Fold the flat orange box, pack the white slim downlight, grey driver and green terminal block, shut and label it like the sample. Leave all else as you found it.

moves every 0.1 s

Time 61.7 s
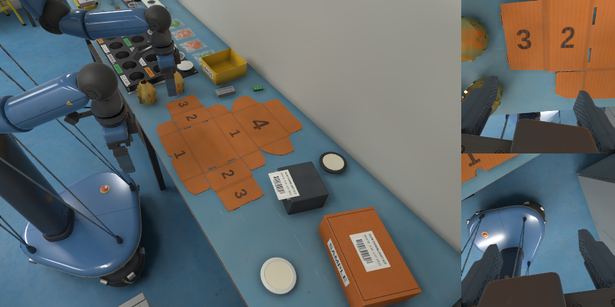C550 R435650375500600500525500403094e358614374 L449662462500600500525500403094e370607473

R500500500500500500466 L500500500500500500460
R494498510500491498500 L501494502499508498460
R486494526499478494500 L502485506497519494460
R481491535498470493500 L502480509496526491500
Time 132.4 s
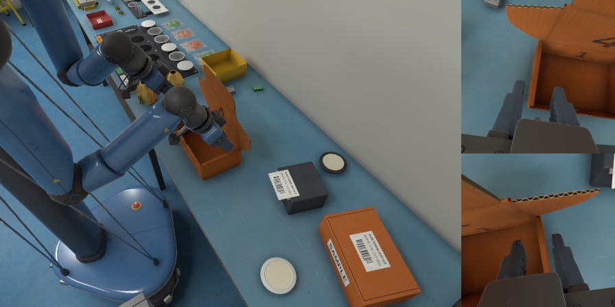C550 R498662396544587524549500413034e407644350 L460650435549584523547496412033e374644458

R500497500 L499497500
R500491500e500492500 L499491500e499492501
R500484500e499483500 L500484500e498483501
R500478500e500479500 L500478500e500479500
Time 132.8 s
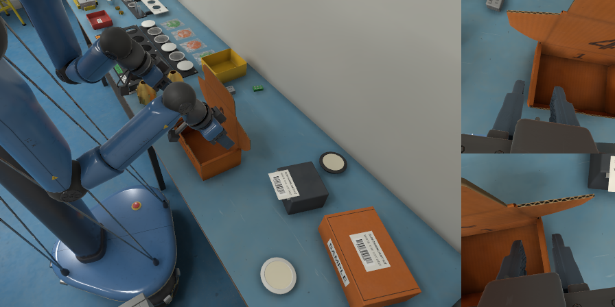C550 R498658396544587524549500413034e407641350 L459646435549584522547496412033e374640458

R500474500e502479501 L500474500e503480498
R500475500e502479501 L500475500e502480499
R500479500e500479500 L500479500e499479500
R500481500e499479500 L500480500e498479501
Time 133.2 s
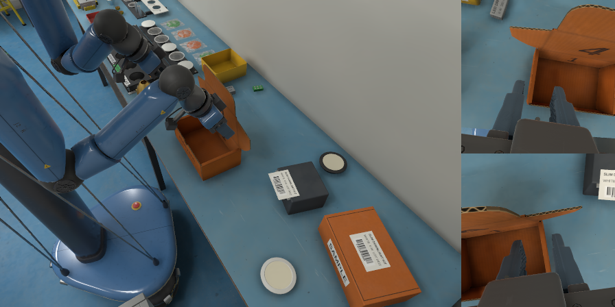C550 R498647396544587524549500413034e408631350 L459636435549584522547496412033e375631457

R500482500e499479499 L500481500e498479501
R499486500e497480499 L500486500e496480503
hold
R500499500
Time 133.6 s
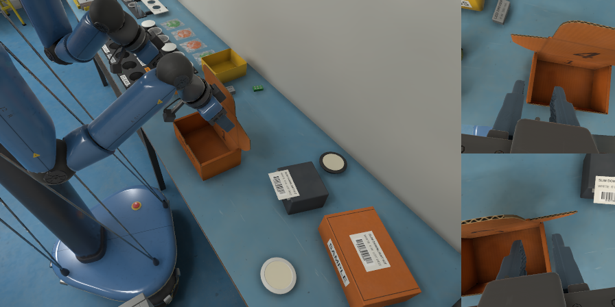C550 R498641396544587524549500413034e407623350 L459630435549584523547496412033e374623458

hold
hold
hold
B501500499
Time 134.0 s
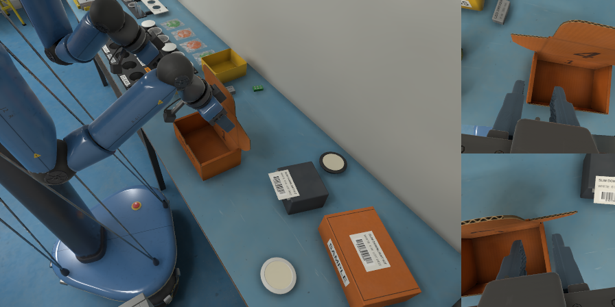C550 R498641396544587524549500413034e407624350 L459630435549584523547496412033e374624458

B506498493
B514495483
L502500499 B523491472
B528489465
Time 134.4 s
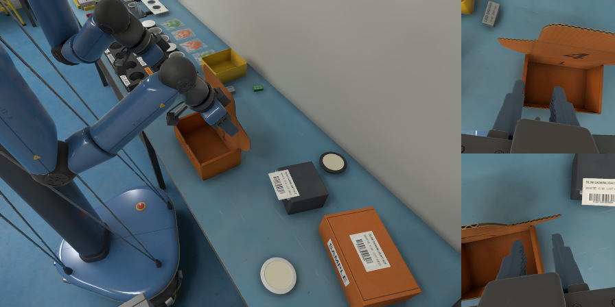C550 R502641390545586522545499410034e411624348 L466629430550584520542496410033e383624457

B530488462
L503500499500500500500 B528490466
L498499500 B521492474
B511496485
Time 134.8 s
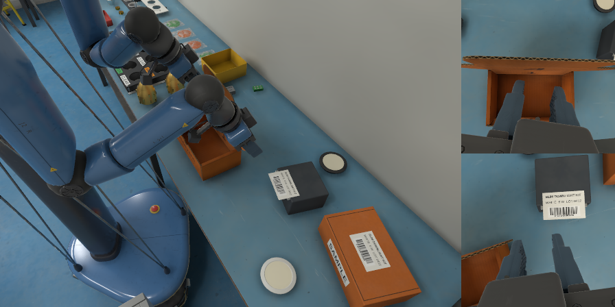C550 R517642374546587518535500406034e418624342 L484630418551585515533497406033e402624454

L494498502
hold
hold
hold
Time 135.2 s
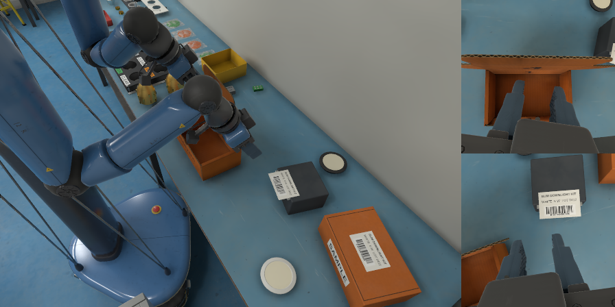C550 R515641373547587517534500406034e418624342 L482630418552584514532496405033e403624454

hold
hold
hold
hold
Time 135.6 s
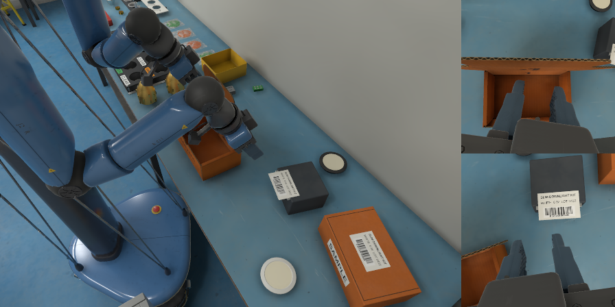C550 R516642373547587517534500406034e418624342 L484630417552584514532496405033e403624454

hold
hold
R505512480498499503540 L502477501503497492522
R510525459497497507540 L505458503505492486500
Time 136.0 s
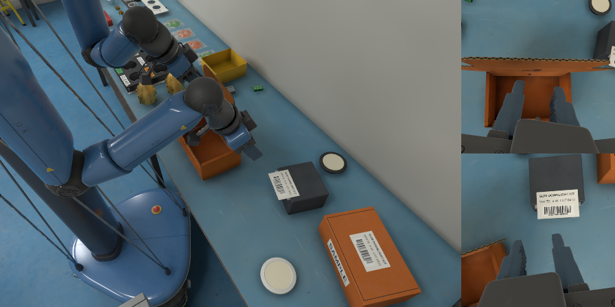C550 R516643370545588516535499406034e419624342 L483626418556581517534496406033e404624454

R511530451497496508540 L512468508497485489500
R511529451497497508540 L519488514486479494500
R511528452496497507540 L521497518481477497500
R510528453496497507540 L520499520480476498500
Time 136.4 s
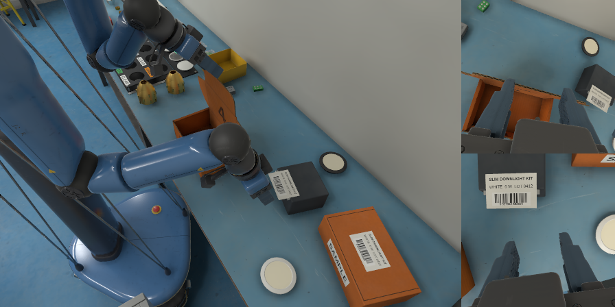C550 R521657348533593515540500409058e424624342 L491617423559578521558478421055e409624449

R510528453496497508536 L518502522480476498500
R510528453495497508500 L517505522481477499500
R510529452495497508500 L515510523484475500500
R510528453496497508500 L513515524487472500500
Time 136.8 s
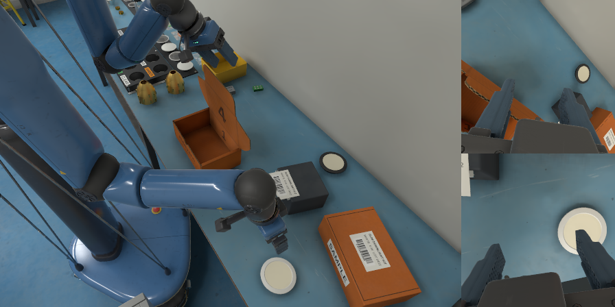C550 R525670327521597510545500411094e435622338 L498620433552583519581460457055e413624447

R510526456496497507500 L512518525488471501500
R509523461496497506500 L510519526487472501500
R505513477 L508519527487471501500
L506519528488470501500
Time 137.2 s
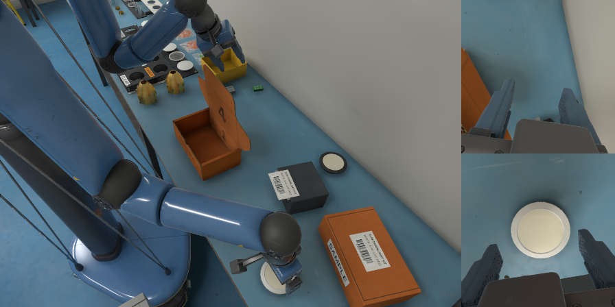C550 R529679311512599508549501413094e446619333 L503629445540589523590457505055e417623447

R499499501499500500500 L504519529489471501500
L502520528489471501500
L501522528489470502500
L501523528489470502500
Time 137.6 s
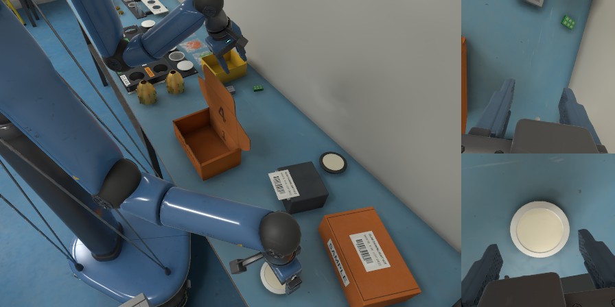C550 R529679311512599507549500413094e446619333 L505638457527594523578465551055e420623449

L499523527489469502500
L497524527490469503500
L495525528491469504500
L494527527491469505500
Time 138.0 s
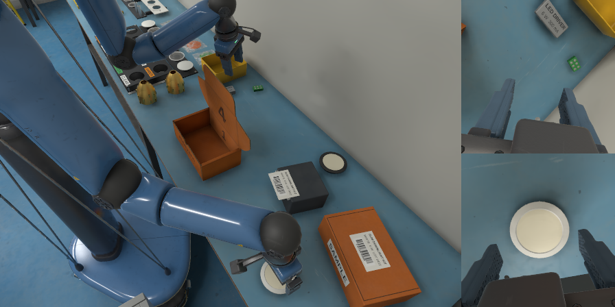C550 R529679311512599507549500413094e446619333 L504649470513598517546479586055e423623451

L492531526491468507500
L490535525491468509500
L489537525492469511500
L489539524491471512500
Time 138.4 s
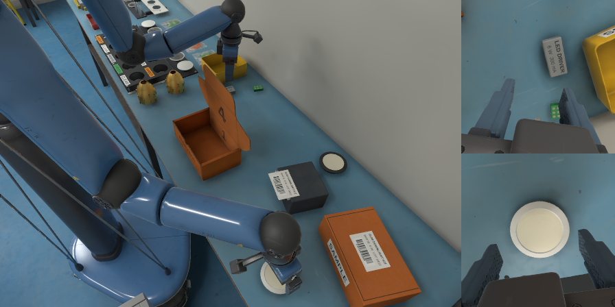C550 R529679311512599507549500413094e446619333 L500662480496600506507494600055e429621455

L489540523490478510500
L490537520490487506500
L494522512494494503500
hold
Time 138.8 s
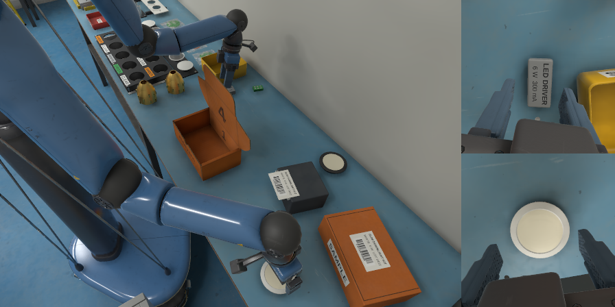C550 R529679312512599507549500413094e446619333 L496679489482598488477508597055e434619462

L500499499
R500500499
hold
hold
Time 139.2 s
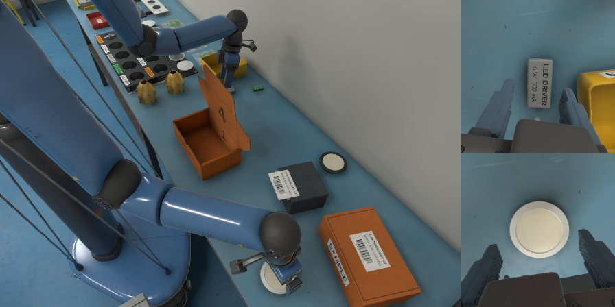C550 R529679311512599507549500413094e446619333 L496679489483598488478507597055e434619461

hold
R500499500
R500499500
hold
hold
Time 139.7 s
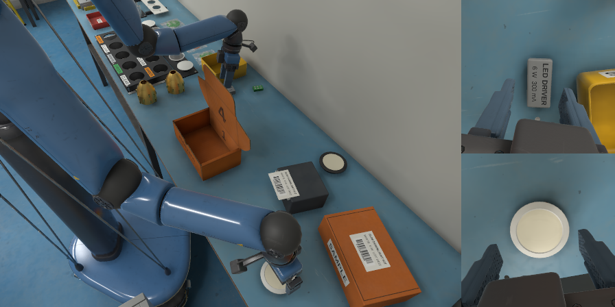C550 R529679311512599507549500413094e446619333 L496679489483598489478507597055e434619461

R503513501 L499512501500499500500
R504526502 L498525501500498500500
R503527502 L499528500
R502522501 L500523500
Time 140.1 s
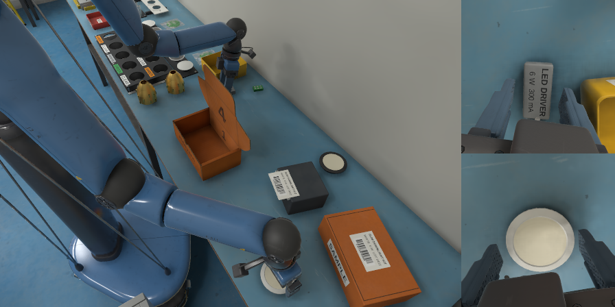C550 R530688312512599507549500413094e448618332 L495688489483598488476508597055e434619462

R500513500 L500513500
hold
hold
R499499500500500500497 L499500500500499500497
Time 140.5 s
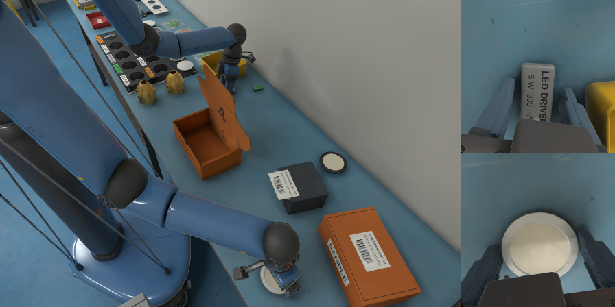C550 R530691312512599507549500413094e448618332 L496691489483598488476507597055e435619462

L500500500
hold
hold
R500500500500500500497 L500500500500500500497
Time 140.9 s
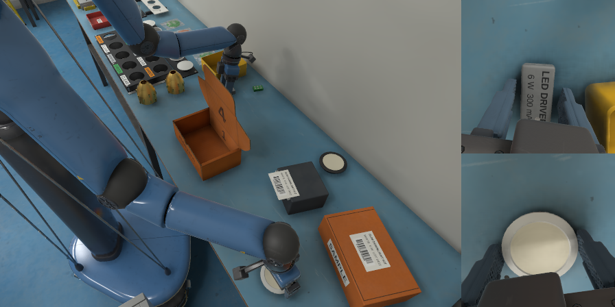C550 R530691312512599507549500413091e448618332 L496691489483598488475507597052e435619462

hold
R500499500500500500497 L499499500500500500497
hold
R500500500500500500497 L500500500500500500497
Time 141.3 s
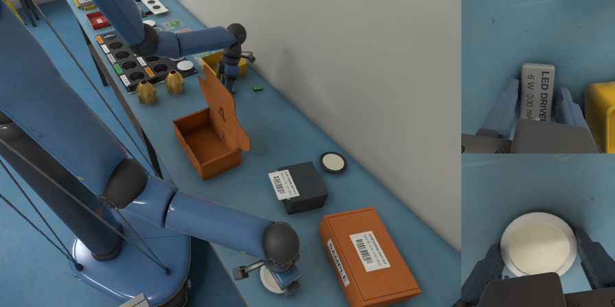C550 R530691312512599507549500413087e448618332 L495691489483598488475507597046e435619462

R500500500500500500497 L500500500
R499499500500500500497 L500500500500500500497
R499499500500500500497
L500499500500500500497
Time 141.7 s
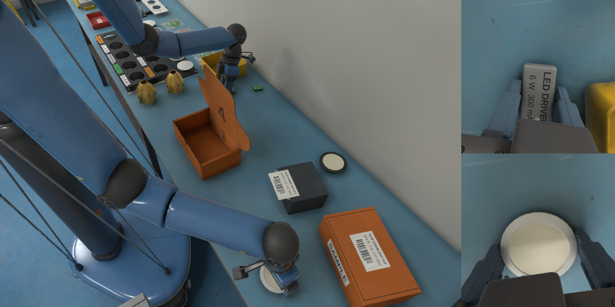C550 R530691312512599507549500413087e448618332 L496691489483598488475507597040e435619462

L500499500
L500500500500500500497
hold
L499500500500500500497
hold
L500500500500500500497
R500500500 L500500500500500500497
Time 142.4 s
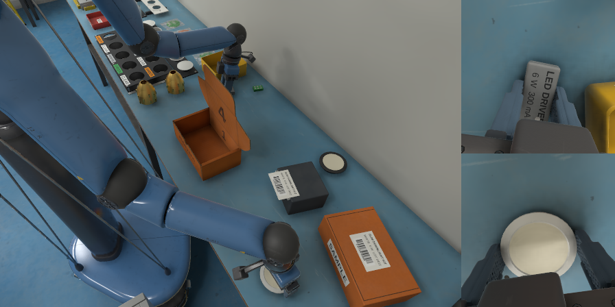C550 R530691312512599507549500413087e448618332 L496691489483598488475507597036e435619462

L500500500500500500497
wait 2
L501478501499502499500
L500458501499504499500
L490456498502510497500
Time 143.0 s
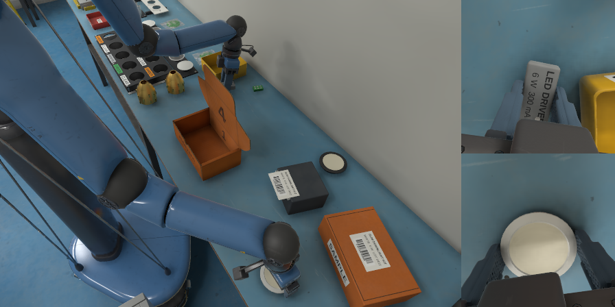C550 R530691312512599507549500413087e448618332 L496682490483598488478508597036e434619462

L478463494504518495500
L470475491504525495500
L468485489504529496500
L468491489504531498500
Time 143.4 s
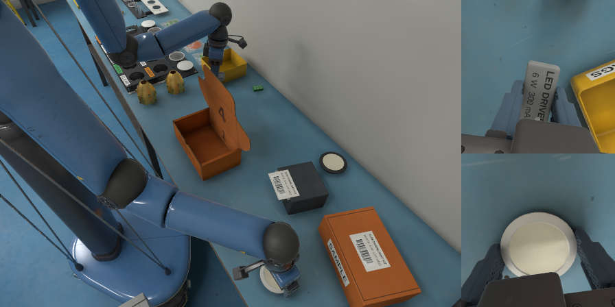C550 R530691312512599507549500413087e448618332 L484671486489599499513503599036e419623454

L469493490503531500500
L470494489502531501500
L470495488501530502500
L471495486501530503500
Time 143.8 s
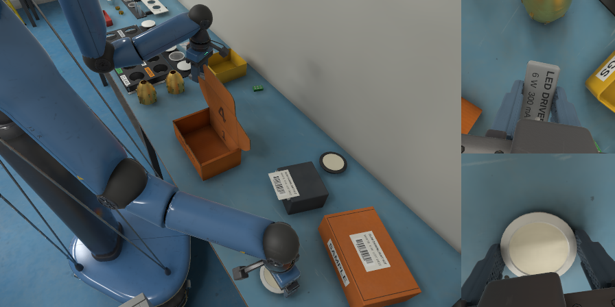C550 R530691312512599507549500413087e448618332 L471668481490599508557499582036e403624447

L473495484501530504500
L476495481500529504500
L479496477500529504500
L482496475500529503500
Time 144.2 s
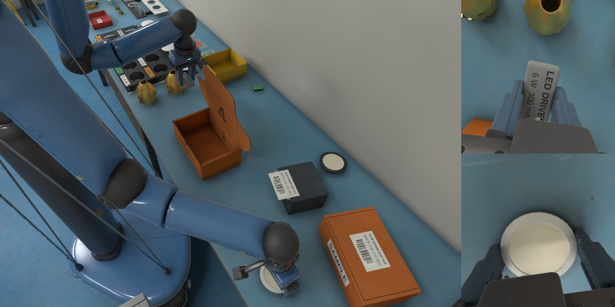C550 R530691312512599507549500413087e448618332 L460666473490599513588502548036e390622444

L486497474500530501500
L490498473500530499500
L494498472500530499500
L500499473500530499500
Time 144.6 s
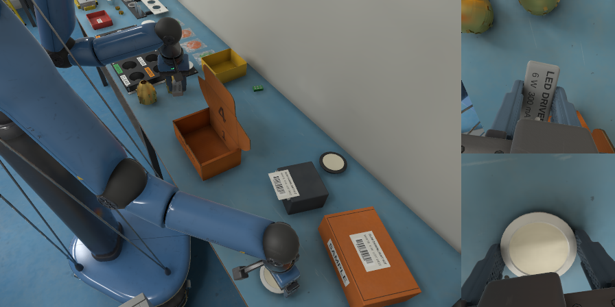C550 R530691312512599507549500413087e448618332 L455665461497598518600502504036e378618449

L506500473500530499500
L510501471500529499500
L512502469500529499500
L514502468500530499500
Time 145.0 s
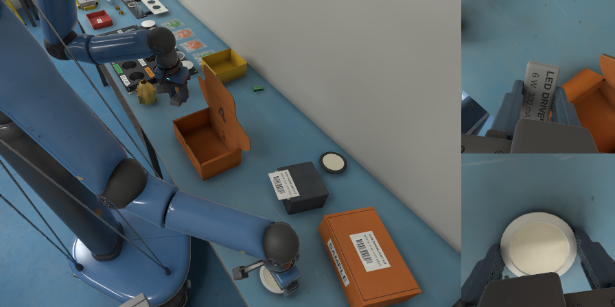C550 R530691312512599507549500413087e448618332 L458665450506598518593501464036e378618457

L515503467500530499500
L517504465500530499500
L517507465500529499500
L517516467500524499500
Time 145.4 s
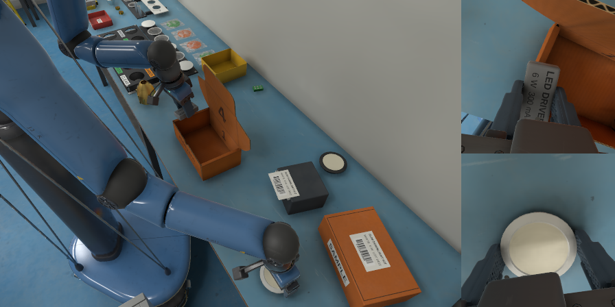C550 R530691312512599507549500413087e448618332 L466667433516598513563500422036e386620461

L516528471500518500500
L511542482500510500500
L506549494
L502539500
